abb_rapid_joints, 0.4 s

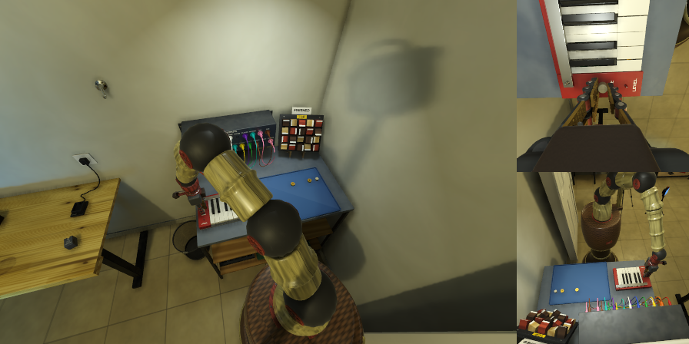R joints -12 36 22 90 -1 32 121, 621 119 60, 0 -1 -100, -95 31 0, 18. Torso joints 273. Base. Camera 43 151 960, 54 -36 -76, -55 -84 0
MoveAbsJ [-11.7,36.1,21.7,90.1,-1.5,32.1,121.1], vmax, fine, tool0;
g_MoveTo 17.7;
Set_torso [272.6];
Set_base [0.0,0.0,0.0];

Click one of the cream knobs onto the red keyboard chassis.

MoveAbsJ [-11.5,36.2,21.5,89.9,-0.6,32.6,120.3], vmax, fine, tool0;
g_MoveTo 32.7;
Set_base [-0.1,0.0,0.0];
